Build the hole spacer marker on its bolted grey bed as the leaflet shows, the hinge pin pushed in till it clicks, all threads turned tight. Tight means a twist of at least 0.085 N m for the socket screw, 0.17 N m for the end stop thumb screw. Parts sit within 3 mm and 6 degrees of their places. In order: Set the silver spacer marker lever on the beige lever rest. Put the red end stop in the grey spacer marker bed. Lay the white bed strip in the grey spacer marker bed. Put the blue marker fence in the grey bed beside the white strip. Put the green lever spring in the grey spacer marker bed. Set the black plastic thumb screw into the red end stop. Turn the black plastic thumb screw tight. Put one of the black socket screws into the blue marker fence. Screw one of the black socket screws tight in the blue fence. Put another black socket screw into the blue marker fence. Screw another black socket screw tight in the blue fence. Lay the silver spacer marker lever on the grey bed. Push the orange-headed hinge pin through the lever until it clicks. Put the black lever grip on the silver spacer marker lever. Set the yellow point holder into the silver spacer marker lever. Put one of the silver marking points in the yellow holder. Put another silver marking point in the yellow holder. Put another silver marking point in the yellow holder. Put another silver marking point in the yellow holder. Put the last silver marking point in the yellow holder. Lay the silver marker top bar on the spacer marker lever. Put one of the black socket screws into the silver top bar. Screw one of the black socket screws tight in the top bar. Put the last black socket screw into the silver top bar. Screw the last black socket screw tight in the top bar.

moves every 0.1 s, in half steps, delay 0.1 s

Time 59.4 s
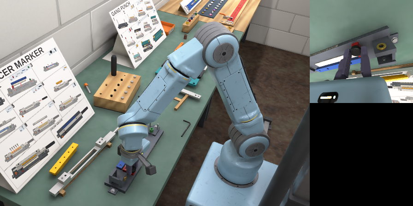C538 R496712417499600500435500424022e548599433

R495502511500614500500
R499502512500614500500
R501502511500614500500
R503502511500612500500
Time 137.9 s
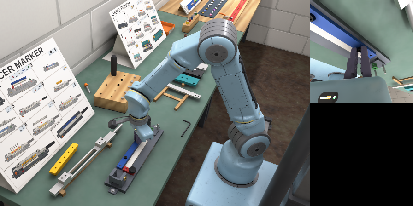C538 R501712455500600500460500592008e550598436

R504500501500602500500
R504500501500580500500
R502500500500546500500
hold
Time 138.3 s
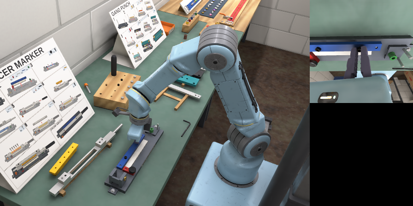C538 R502712455500600500527500596008e549599429

hold
R500498502502500500510
R500498502502498500508
R500500502500498500500
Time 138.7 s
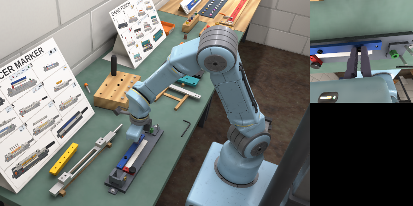C538 R502712455499600501530500595010e549599428

R500500500
hold
R501500502
R502502507500494500500
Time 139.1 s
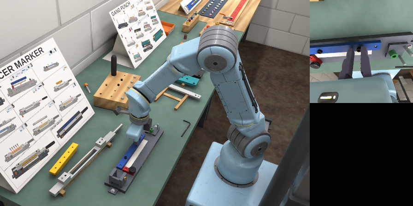C538 R502712455500600500529500596016e549599428

R500502506500466500500
R497502503500434500500
R494500500500408500500
R492500498500394500500
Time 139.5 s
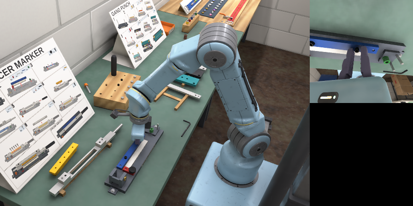C538 R501712456500600500495500600016e549599431

R493500496500388500500
R493500496500388500500
R493498494500388500500
R496500493500386500500
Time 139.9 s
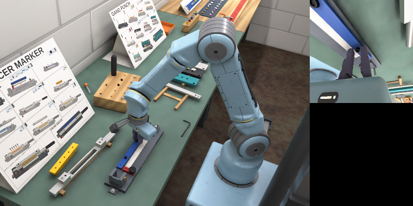C538 R500712455499600500416499554016e550598440

R498500493500386500500
R500500494500388498500
R500500492500386498500
R502500492500386500500
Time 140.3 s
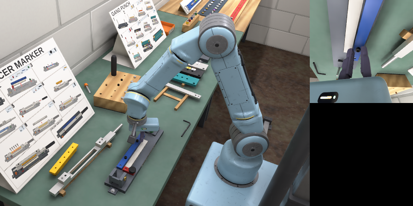C538 R499712454500600501402500482016e550597444

R504500493500386500500
R506500493500386500500
R505500495500386500500
R507500498500388500500
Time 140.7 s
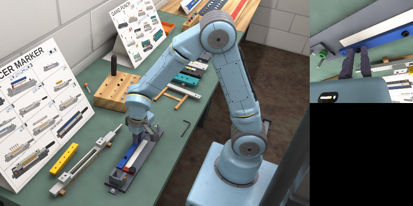C538 R500712452499600500450500413016e551597450

R509500498500388500500
R508500500500386500500e509502537
R508500502500384500500
R507500504500386500500
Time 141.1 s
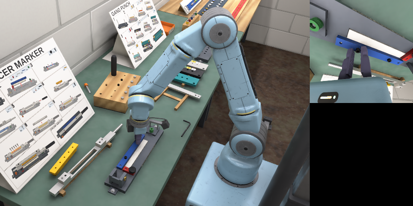C538 R502712452499600500533500406016e553597457

R507500504500386500500
R506500508500384500500
R504500509500388500500
R502500507500388500500
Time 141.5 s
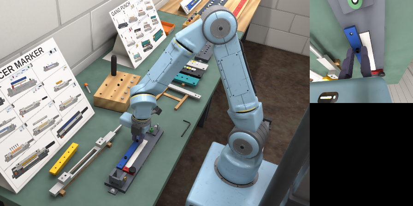C538 R503712454499600500593501464016e554598464

R500500506500386500500
R498502508500388500500
R496500507500388500500
R494500507500388498500
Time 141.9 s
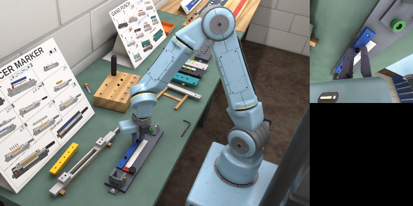C538 R503712455499600500588501547016e555600472

R492500506500384500500
R493502504498390500500
R496500501498400500500
R495500497500418500500
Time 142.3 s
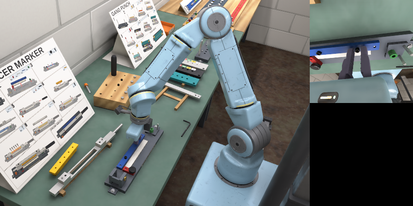C538 R502712456500600500524500597016e555604482

R497500497500454500500
hold
R500500500500498500500
hold
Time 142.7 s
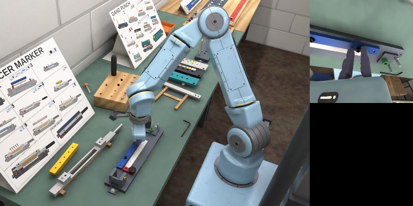C538 R501712456500600500494500600016e554606486

R500500500500500500484
hold
hold
hold
hold
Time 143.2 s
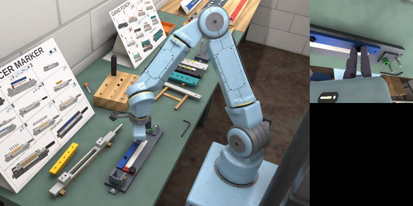C538 R501712455500600500494500600009e554606485

hold
R499500504500506500500
R501500502502534500500
R502498500502566500500
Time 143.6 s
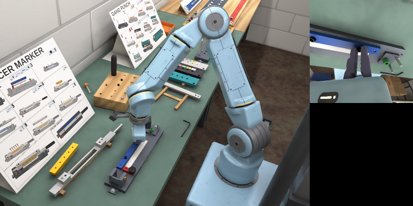C538 R501712455500600499496501600009e554606485

R504498501500592500500
R504498499500610500500
R504498499502614499500
R502498499502616500500
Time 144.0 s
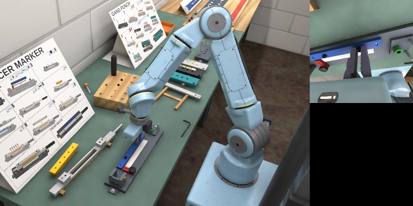C538 R502712455500600499556501583009e554603479

R502498499500614500500
R502498499500614500500
R502498499502612500500
R500498498502614499500
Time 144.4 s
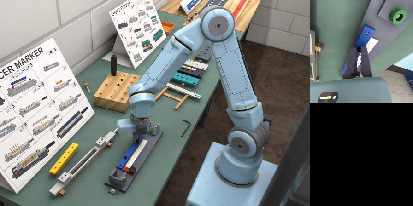C538 R502712454499600499599501511009e554600470

R500498500500614498500
R500498500500618500500
R500498500502616500500
R500498500500616498500
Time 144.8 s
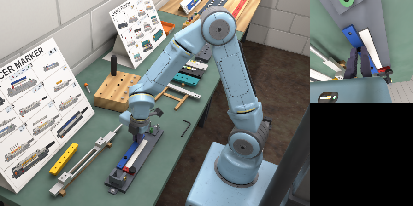C538 R502712453499600499574500432009e554598462

R500498502500614498500
R500498502500614498500
R500498502500616498500
R500498502500616498500
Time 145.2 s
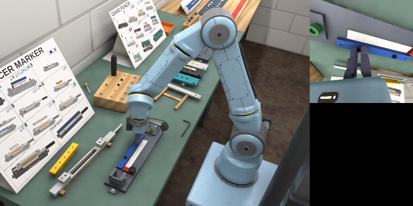C538 R501712453499600500497500400009e553597455

R501498504500616498500
R501498504500614498500
R501498504500616500500
R501498504498614500500
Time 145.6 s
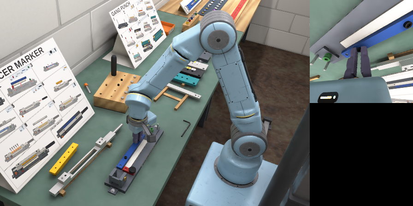C538 R500712454499600500422500438009e551597448

R503498505498612500500
R503498505500614498500e497500479
R503498505500616498500
R505498503500616500500
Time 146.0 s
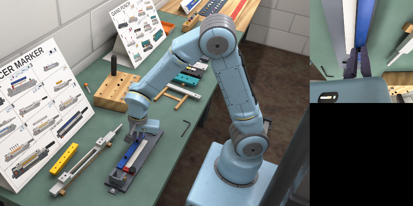C538 R500712454499600501402499518009e550597443

R505498503500614500500
R505498503500616500500
R506498501500614500500
R506498501500614500500
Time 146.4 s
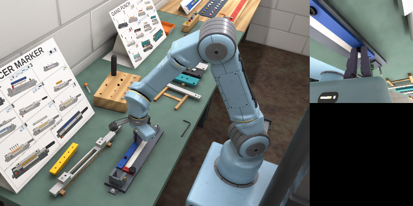C538 R501712455500600500450499586009e550598437

R504498501500598500500
R504498501500580500500
R502496500500546500500
R501496502500516500500
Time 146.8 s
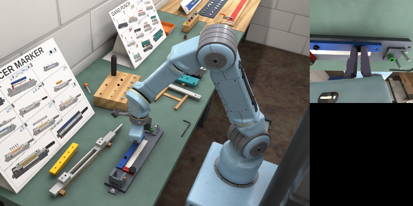C538 R502712455500600500522500598009e549599430

hold
hold
R500496502500500500510
R500496502500500500508
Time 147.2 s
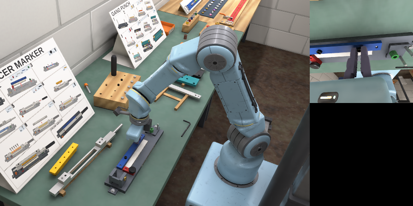C538 R502712455500600500529500596009e548599429

hold
hold
R502502500
R503502505
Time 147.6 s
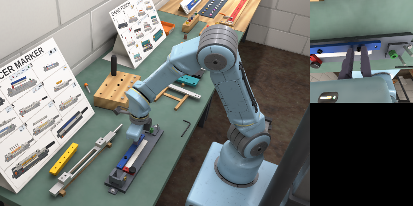C538 R502712455500600500529500596017e549599429

R500502506500480500500
R497502503500448500500
R496500501500420500500
R494500500500400500500
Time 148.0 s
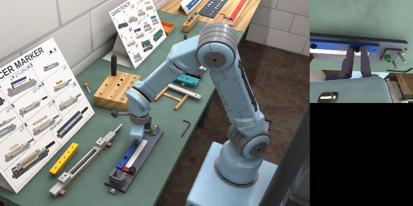C538 R501712456500600500503500600017e549599431

R492500498500390500500
R493500496500386500500
R493498494500384500500
R495500495500388500500
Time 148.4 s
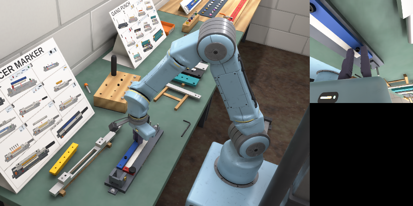C538 R500712456500600500429499570017e549598438

R496500493500388500500
R498500491498388500500
R500500492500386500500
R501500494500386500500
